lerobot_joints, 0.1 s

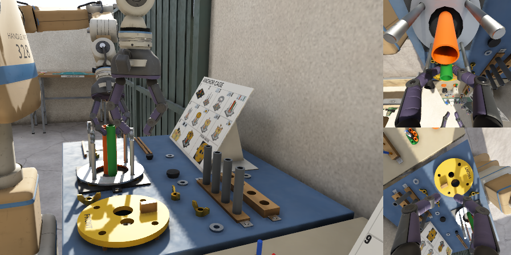R joints 135 44 -127 131 -67 20 21, 307 -299 221, 0 0 -100, -87 50 0, 26, tips 0 -22 146, 0 21 146. L joints 99 11 -106 115 -46 -4 12, 295 -26 148, -1 -47 -88, 100 -1 0, 19, tips 0 16 145, 0 -19 146. Torso joints 548. Base. Camera 182 -869 367, 38 89 -24, 92 -38 3
{"right_j1.pos": 134.9, "right_j2.pos": 43.7, "right_j3.pos": -127.0, "right_j4.pos": 130.9, "right_j5.pos": -67.2, "right_j6.pos": 20.1, "right_j7.pos": 21.1, "right_grip.pos": 21, "right_thumb_x.pos": 0.0, "right_thumb_y.pos": -21.5, "right_thumb_z.pos": 145.5, "right_index_x.pos": 0.0, "right_index_y.pos": 21.4, "right_index_z.pos": 146.3, "left_j1.pos": 99.0, "left_j2.pos": 11.0, "left_j3.pos": -106.1, "left_j4.pos": 114.7, "left_j5.pos": -46.3, "left_j6.pos": -4.4, "left_j7.pos": 11.7, "left_grip.pos": 15, "left_thumb_x.pos": 0.0, "left_thumb_y.pos": 16.5, "left_thumb_z.pos": 145.3, "left_index_x.pos": 0.0, "left_index_y.pos": -18.8, "left_index_z.pos": 145.8, "t1.pos": 548.0, "forward.pos": 0.0, "left.pos": 0.0, "turn_left.pos": 0.0}

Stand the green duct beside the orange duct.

{"right_j1.pos": 134.8, "right_j2.pos": 43.7, "right_j3.pos": -127.1, "right_j4.pos": 130.9, "right_j5.pos": -67.2, "right_j6.pos": 20.1, "right_j7.pos": 21.1, "right_grip.pos": 21, "right_thumb_x.pos": 0.0, "right_thumb_y.pos": -21.6, "right_thumb_z.pos": 145.5, "right_index_x.pos": 0.0, "right_index_y.pos": 21.4, "right_index_z.pos": 146.3, "left_j1.pos": 97.2, "left_j2.pos": 10.8, "left_j3.pos": -107.1, "left_j4.pos": 113.7, "left_j5.pos": -45.5, "left_j6.pos": -5.7, "left_j7.pos": 10.1, "left_grip.pos": 3, "left_thumb_x.pos": 0.0, "left_thumb_y.pos": 2.2, "left_thumb_z.pos": 139.9, "left_index_x.pos": 0.0, "left_index_y.pos": 3.9, "left_index_z.pos": 136.0, "t1.pos": 548.0, "forward.pos": 0.2, "left.pos": 0.0, "turn_left.pos": 0.0}
